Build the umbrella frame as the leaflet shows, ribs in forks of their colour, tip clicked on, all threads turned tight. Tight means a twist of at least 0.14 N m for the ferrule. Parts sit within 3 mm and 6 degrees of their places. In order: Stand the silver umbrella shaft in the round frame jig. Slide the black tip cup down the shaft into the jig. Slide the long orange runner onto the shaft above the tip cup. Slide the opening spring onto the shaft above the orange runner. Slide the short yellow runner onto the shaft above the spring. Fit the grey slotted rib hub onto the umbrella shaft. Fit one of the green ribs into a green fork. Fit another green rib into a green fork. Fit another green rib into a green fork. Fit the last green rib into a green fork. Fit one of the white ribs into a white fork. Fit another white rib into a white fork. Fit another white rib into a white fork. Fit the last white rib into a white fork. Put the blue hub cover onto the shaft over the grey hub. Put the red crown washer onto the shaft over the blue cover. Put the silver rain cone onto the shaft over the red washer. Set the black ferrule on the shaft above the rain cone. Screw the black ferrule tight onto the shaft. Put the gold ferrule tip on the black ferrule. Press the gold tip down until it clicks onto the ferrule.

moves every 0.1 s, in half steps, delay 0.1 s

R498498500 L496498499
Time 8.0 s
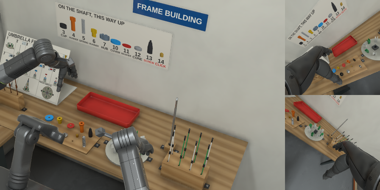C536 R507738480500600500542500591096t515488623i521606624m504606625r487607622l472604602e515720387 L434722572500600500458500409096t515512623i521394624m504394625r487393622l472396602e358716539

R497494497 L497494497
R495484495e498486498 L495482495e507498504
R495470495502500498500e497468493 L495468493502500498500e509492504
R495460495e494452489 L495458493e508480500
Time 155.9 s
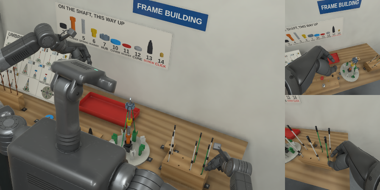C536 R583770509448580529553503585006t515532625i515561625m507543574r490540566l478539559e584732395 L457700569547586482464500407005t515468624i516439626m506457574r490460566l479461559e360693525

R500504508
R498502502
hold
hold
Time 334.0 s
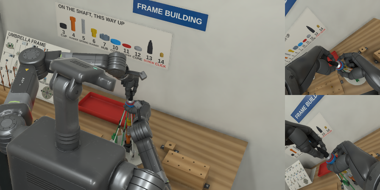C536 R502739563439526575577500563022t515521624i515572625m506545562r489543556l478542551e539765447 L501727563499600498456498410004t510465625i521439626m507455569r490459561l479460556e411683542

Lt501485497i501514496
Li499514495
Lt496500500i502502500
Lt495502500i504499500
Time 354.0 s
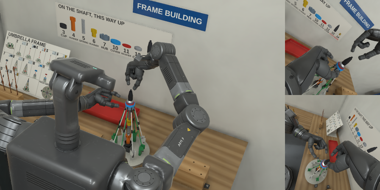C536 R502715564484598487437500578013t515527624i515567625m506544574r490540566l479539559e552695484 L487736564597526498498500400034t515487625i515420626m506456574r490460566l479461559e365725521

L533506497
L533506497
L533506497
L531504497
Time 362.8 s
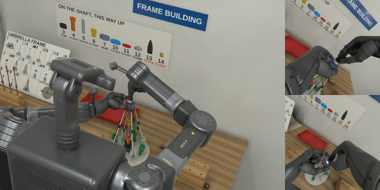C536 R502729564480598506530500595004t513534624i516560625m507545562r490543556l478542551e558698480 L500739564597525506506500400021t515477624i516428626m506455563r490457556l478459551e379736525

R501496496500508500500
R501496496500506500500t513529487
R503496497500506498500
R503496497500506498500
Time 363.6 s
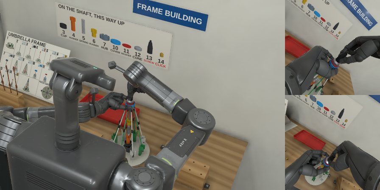C536 R502729564481598508538500592004t513533624i516560625m507545562r490543556l478542551e557696481 L500739564597525506506500400021t515477624i516428626m506455563r490457556l478459551e379736525

hold
hold
hold
Lt504473492i503529490
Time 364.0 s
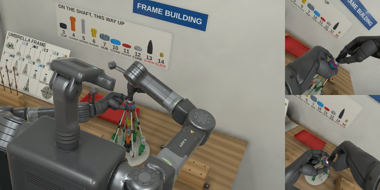C536 R502729564481598508537500593004t514533624i516560625m507545562r490543556l478542551e557697481 L500740563597525506506500400021t515477624i516428626m506455563r490457556l478459551e379735525

R500496498500504500500
R500496498500510500500
R501496496500514500500t513530487i505473488 L500498498
R501496496502516500500
R501496496502518500500
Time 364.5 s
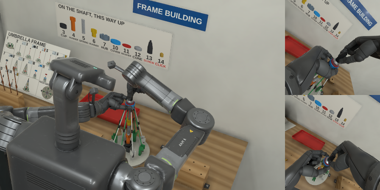C536 R501729564481598508542500591004t514533624i516560625m507545562r490543556l478542551e556696482 L500739564597525506506500400021t515477624i515428625m506455563r490457556l478459551e379735525

R501496496500518500500i505472487
R500496498500516500500
R500496498500516500500
R503496497500518500500t514530486i505473488
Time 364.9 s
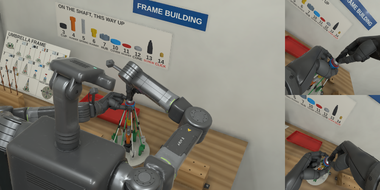C536 R501729564482598511552500585004t514534624i515560625m507545562r490543556l478542551e554696483 L500739564597525506506500400021t515477624i515428625m506455563r490457556l478459551e379735525

R503498497500518500500
R501496496500516500500
R501496496500512500500t515530486i504472487
R500496498500508500500
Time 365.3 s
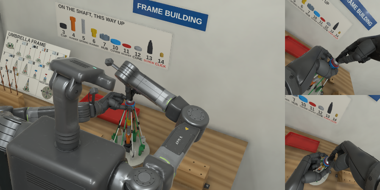C536 R502729564483598513561500579004t513534624i517561626m507545562r490543556l478542551e552696484 L500739564597525506506500400021t515477624i515428625m506455563r490457556l478459551e379735525

R500496498500506500500
R503496497500506500500
R503496497500506500500
R500496498500508500500
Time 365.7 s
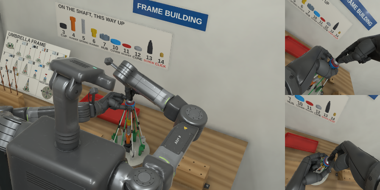C536 R502729564484598513565500576004t513534624i517560625m507545562r490543556l478542551e551696485 L500739564597525506506500400021t515477624i515428625m506455563r490457556l478459551e379735525

R500496498500512500500
R501496496500514500500t516530486
R500498498500498500500 L500498498500500500500
hold
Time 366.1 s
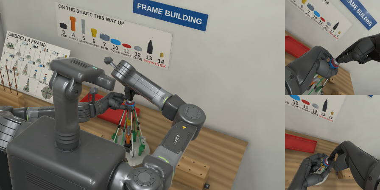C536 R501729564485598514570500572004t513534624i517560625m507545562r490543556l478542551e549696486 L500739564597525506506500400021t515477624i515428625m506455563r490457556l478459551e379735525

hold
hold
Lt503473492
hold
R501498496500508500500
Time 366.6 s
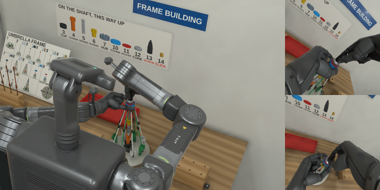C536 R501729564485598514567500574004t514534624i517560625m507545562r490543556l478542551e550696485 L500739564597525505505500400021t515477624i515428625m506455563r490457556l478459551e378735525

R501496496500514500500
R501496496500516500500
R500498498500516500500
R500498498500496500500 L500498498500500500500
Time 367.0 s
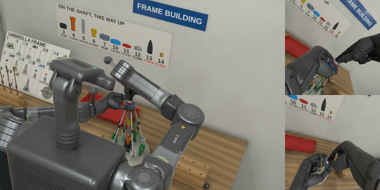C536 R501729563486598515572500569004t514534624i517560625m507545562r490543556l478542551e549696486 L500739564597525505505500400021t515477624i515428625m506455563r490457556l478459551e378735525

hold
hold
hold
hold
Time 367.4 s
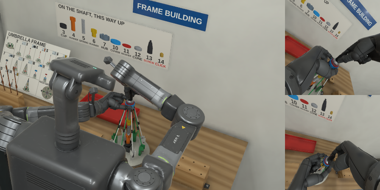C536 R502729563485598514570500571004t515533624i517560625m507545562r490543556l478542551e549696486 L500739564597525505505500400021t515477624i514428625m506455563r490457556l478459551e378735525

R500498498500506500500
R501498496500512500500
R501498496500516500500
R501498496500516500500
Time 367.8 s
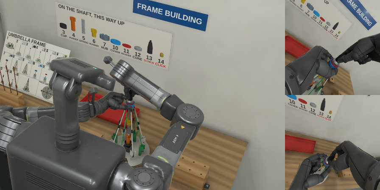C536 R501729563486598515573500569004t515534624i517560625m507545562r490543556l478542551e548696486 L500739564597525505505500400021t515477624i514428625m506455563r490457556l478459551e378735525

R500498498500516500500
R500498498500516500500
R501498496500512500500
R500498498500498500500 L500498498500500500500
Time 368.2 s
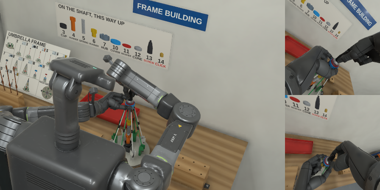C536 R501729563487598516580500561004t514534624i517560625m507545562r490543556l478542551e545696488 L500739564597525505505500400021t515477624i514428625m506455563r490457556l478459551e378735525

hold
hold
hold
Lt502473492i505530490
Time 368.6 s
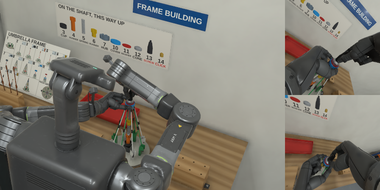C536 R501729564487598516579500562004t514534624i517560625m507545562r490543556l478542551e546696487 L500739564597525504504500400021t515477624i514428625m506455563r490457556l478459551e378735525

Rt513523491i503479491
Rt505508498i500492498
Rt500499500i499500500
Rt500499500i499501500
Rt501498500i500502500
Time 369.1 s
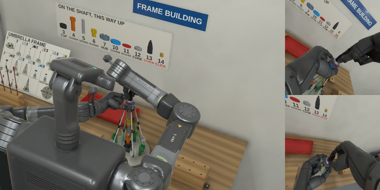C536 R501729564487598516579500562006t513533624i517562626m507545562r490543556l478542551e546696487 L500739564597525504504500400021t515477624i516428626m506455563r490457556l478459551e378735525

Rt501498500i499502500
Rt501495500i499504500m500499502r500499501l500499501
Rt501496500i498504499m500499506r500499502
Ri499502499r500498506l501498505
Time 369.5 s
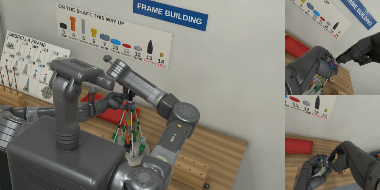C536 R501729564487598516579500561012t514528624i517565626m507544563r490542556l478541551e545696487 L500739564597525504505500400021t515477624i516428626m506455563r490457556l478459551e378735525

Rm500500506r500499504l501499504
Rt501500500m500500506r500499507l501499506
hold
Ri499500500m499499503r500499504l500499503
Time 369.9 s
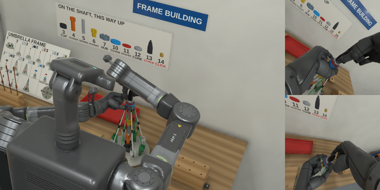C536 R501729564487598516579500561014t515527624i516567625m507544571r490541563l479540557e545696487 L500739564597525504505500400021t515477624i516428626m506455563r490457556l478459551e378735525

Rm499500502
Rl500500501
R503496497 Lt502479495i502523493
R503490497 Lt501493499i501508499
R501482496 Lt500501500i500499500
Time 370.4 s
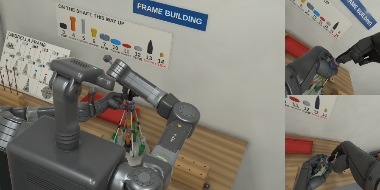C536 R501729564487598516579500561014t515527624i515567625m506543574r490540566l479539559e546696487 L500739564597525504505500400021t515478624i515428625m506455563r490457556l478459551e378735525

R501470496 Lt500501500
R500460498 Lt500501500i500498500
R500454498 Lt500502500i501498500
R501456496 Lt500506500i500495500m500500502r500501501l500501501
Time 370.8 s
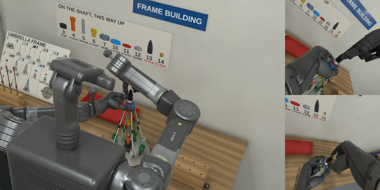C536 R501722564487598516579500561014t515527624i515567625m506543574r490540566l479539559e545693488 L500739564597525504505500400025t515480624i516426626m506455563r490457556l478459551e378735525

R501466496 L495496497t500508500i500493500m500501506r500501502l501502503
R500476498 L487494495i499495500m500502507r500502506l500502505
L475490495t500503500m500501507r500501504
R501494496 L466488495m500500505r500503504l500500502
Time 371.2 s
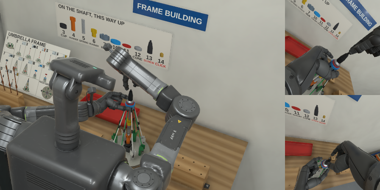C536 R501716564487598516579500561014t515527624i515567625m506543574r490540566l479539559e544689488 L498739563597525505505500400035t515488624i515419626m506457569r490459560l478461555e377735524

L455486499r500502504l500499503
L447486501t501502500i500497500m500499502
L435490509t501507500i500492500l501500502
L427492517t500507500m500500501r500499501l501500501
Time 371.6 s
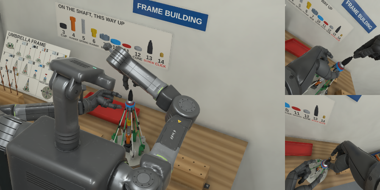C536 R501716563487598516579500561014t515527624i515567625m506543574r490540566l479539559e544689488 L489737564597525505505500400036t515488624i515418626m506457573r490461564l478460558e368730521

L424496522r500499501
L427496525r500499501l500500501e448468464
L445496519t500501500e464482470
L465498511l500501501
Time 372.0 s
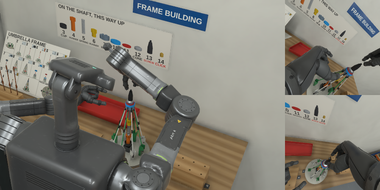C536 R501716563487598516579500561014t515527624i515567625m506543574r490540566l479539559e544689488 L471736569597525505505500400047t515495624i515411626m506456574r490460566l479460559e355722514

L485498505
hold
hold
hold
hold
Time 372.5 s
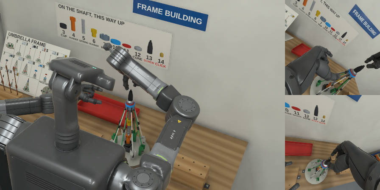C536 R501716563487598516579500561014t515527624i515567625m506543574r490540566l479539559e544689488 L468736570597525504505500400047t515496624i515411626m506456574r490460566l478461560e352721512

Lt500502500i500497500
Lt500507500i500492500
Lt500512500i500487499
Lt500514499i500487498
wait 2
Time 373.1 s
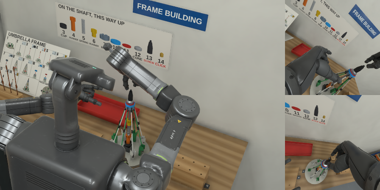C536 R501716563487598516579500561014t515527624i515567625m506543574r490540566l479539559e544689488 L468736570597525504505500400069t515510624i515396624m506456574r490460566l478461560e352721512

hold
hold
R503502495503500503500t500496500i500504500 L496504499499500506500t500493501i500503501
R506506491509500508500t500490500i500510500 L492514500499498512500t500487501i500508501
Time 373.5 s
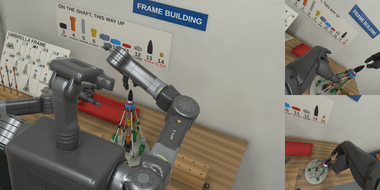C536 R501716563487598516579500561014t515527624i515567625m506544574r490540566l479539559e544689488 L468736570597525504505500400071t515512623i515395624m506456574r490460566l478461560e352721512

R511510488516500512500t500487500i500512500 L487526503498496520500t500486500i500511501
R514514484521500517500i500509500e551530474 L483536504497496526500t500488495i500512499
R516520481526498520500 L478544508495496532500t500488488i500513491
R517522479528498522500 L476550509496496536500t501488484i501514484
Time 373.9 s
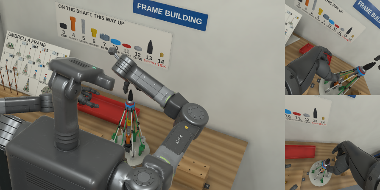C536 R503719562478593528579500561032t515514624i515579625m506544574r490540566l479539559e552694484 L464744572591540506507499400046t515494622i515409624m506456574r490460566l478461560e352717513

R514524481528500522500 L476552509496496536500t501491487i501511485
R514522481528500522500 L476552509494496536500t501489493i501509491
R514522481528500522500 L476552507494496538500t501490497i501510497
R515524479530498523500 L476552507494496538500t501488499i501510499
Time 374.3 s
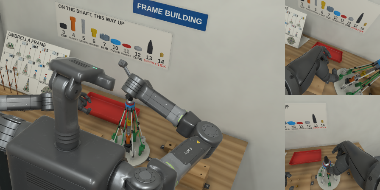C536 R506724559463580547579500562034t515513624i515580625m506544574r490540566l479539559e563705476 L458756574577563507511497401024t517480607i516425608m506456574r490460566l478461560e352714515

R514524481530498523500e538554447 L478552508494494536500i501505500
R516524481528500524500 L478550509496494536500i501505500
R514526481528500524500 L478552509496496538500t500503501i500501500
R514524481528500522500 L478552509494496538500t499505500i500505499m500500499r500500499l500500499
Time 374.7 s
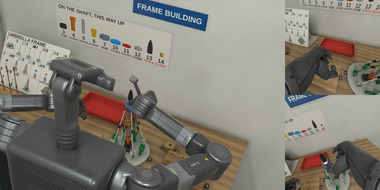C536 R508728555450561562578501562034t515513624i515580625m506544574r490540566l479539559e572718464 L452769577557582506515497401010t517470606i518434608m506457574r490460566l478461560e356715518

R514524483528500522500 L478554509494494536500t500501500i500502500m499500500r500500501l501500500
R514524483528498522500 L478554509496494536500t500500499i500501500m499500500r500500501e534514524
R511524486526498520500e503552447 L479552510496496536500t501496499i501502499m500500499r500500499l500500499
R506522491523500517500e495548458 L479554510496496536500t500497500i500500501m501500500r499500500l500499500
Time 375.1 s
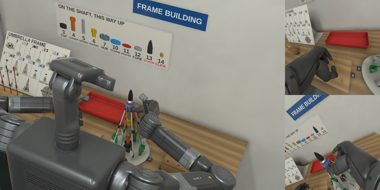C536 R511733553442539571578500563034t515513624i515580625m506544574r490540566l479539559e575731452 L446782579533594504520498402012t517473606i518436607m506457574r490460566l479461560e362719522

R498518502516500512500e486538479 L480554508494494536500t500498500i500502500r500500499l500500499
R490514510510500508500e482528496 L480554508495494534500i499500501m500500501r500500501l500500501
R484510517 L482552506496496528500t500499500
R481508521 L487546505497498522500i500499500
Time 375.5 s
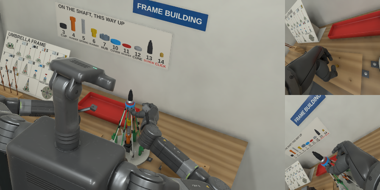C536 R509737554439526575577500563034t515513624i515580625m506544574r490540566l479539559e573739446 L441794581508600501523499403009t517470606i518437608m506457574r490460566l479461559e371723527

R480506524 L493534503
R478506524 L498520500501500506500
R479504520
R484504517 L501500496
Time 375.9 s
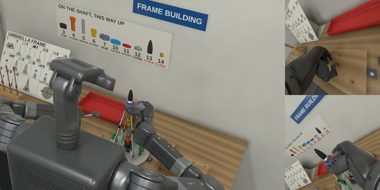C536 R505739560439526575577500563034t515513624i515580625m506544574r490540566l479539559e568741451 L439801582500600500524500403008t517469606i518436608m506457574r490460566l478461560e376727528

R489504512 L500498498
R492502509
Re498496508
hold
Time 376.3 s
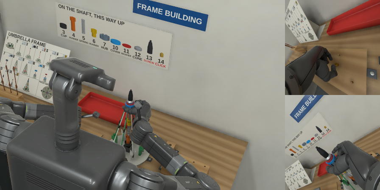C536 R502740562439526575578500563034t515513624i515580625m506544574r490540566l479539559e564743454 L439801582500600500524500403008t517469606i518436608m506457574r490460566l478461560e376727528

hold
hold
Rt500506500i500495500
hold
Ri500495500
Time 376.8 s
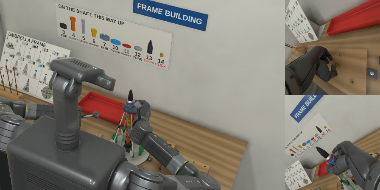C536 R502740563439526575578500563032t515514624i515579625m506544574r490540566l479539559e565742455 L439801582500600500524500403008t517469606i518436608m506457574r490460566l478461560e376727528

Rt500504500i500496500
Ri500496500
Rt500503500i500496500
Rt500499500i500499500
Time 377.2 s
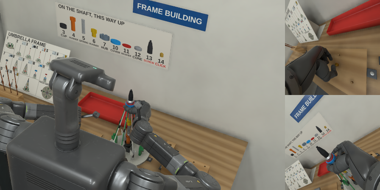C536 R502740563439526575578500563024t515520624i515573625m506544574r490540566l479539559e565742455 L439801582500600500524500403008t517469606i518436608m506457574r490460566l478461560e376727528

Rt500505499i500495499m500500499r500500499l500500499
Rt501510498i501490498m501500497r500500497l501500497
Rt501513498i501488498
Rm500500497r500500497l501501497
Rt501513498i501488498m500500497r500500497l501500498
Rt501512498m500500497l500500498
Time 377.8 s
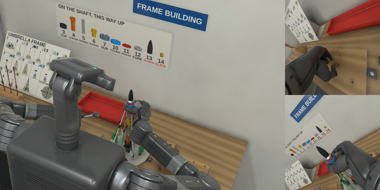C536 R502740563439526575578500563022t515521624i515572625m507544571r490540563l479540556e565742455 L439801582500600500524500403008t517469606i518436608m506457574r490460566l478461560e376727528

Rm500500497r500500497l500500498
hold
Rm500500497r500501497l500501498 L500500498
L503506497
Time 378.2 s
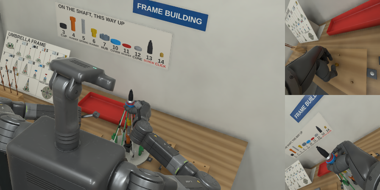C536 R502740563439526575578500563022t515521624i515572625m506544567r491540559l479540554e565742455 L439801582500600500524500403008t517469606i518436608m506457574r490460566l478461560e376727528

Rm500500497l500501498 L503516497
Rm500501498r499501499 L503522497500498498500
L503524497
L503522497500500500500
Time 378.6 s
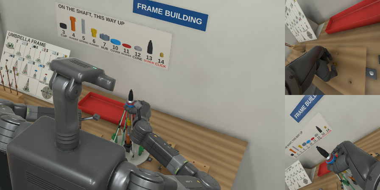C536 R502740563439526575578500563022t515521624i515572625m506544564r490541557l478541552e565742455 L439805582500600500525500403008t517469606i518436608m506457574r490460566l478461560e377729527

Rm500501499r500501499l500501499 L503516497
L500508498
L500502498
L500500498
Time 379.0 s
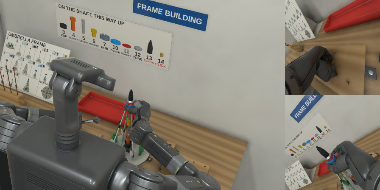C536 R502740563439526575578500563022t515521624i515572625m506545563r490542556l478542551e565742455 L440809582500600500525500403008t517469606i518436608m506457574r490460566l478461560e378731527

Lt500498500i500503500
Lt500495500i500504500
Li500504500
Li500504500
Lt500500501i500504500
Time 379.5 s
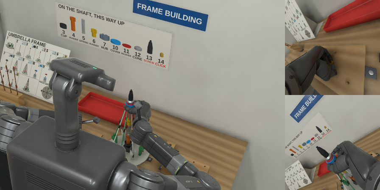C536 R502740563439526575578500563022t515521624i515572625m506546563r490542556l478542551e565742455 L439809582500600500525500403003t517466606i518439607m506457574r490460566l478461560e378731527

Lt500502499i500501499r500500499
Lt501499498i501503498m500500498r500500497l501500498
Lt501496497i501504498m500500497
Lm500500497r500500497l501500497
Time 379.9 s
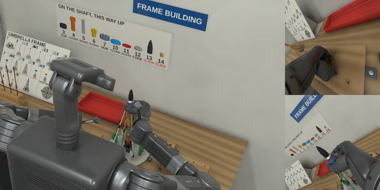C536 R502740563439526575578500563022t515521624i515572625m506546563r490542556l478542551e565742455 L439809582500600500525500403003t517467606i518441607m506457574r490460566l478461560e378731527

Lt500495499i500505499m500500497r500500497
Lm500500497r500500497l501500497
Li501505498m500500497r500500497
Lt501494498m500500497r500500497l500500498
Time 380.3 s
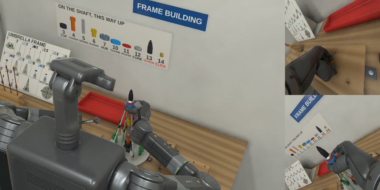C536 R502740563439526575578500563022t515521624i515572625m506546563r490542556l478542551e565742455 L440809582500600500525500403001t518465606i518442607m506457570r490460562l479461556e378731527

L500496498i501506498m500500497l500500498
L500490498m500500497r500499497l500500498
L500480498
L502464498i501506497m500499498l500499498
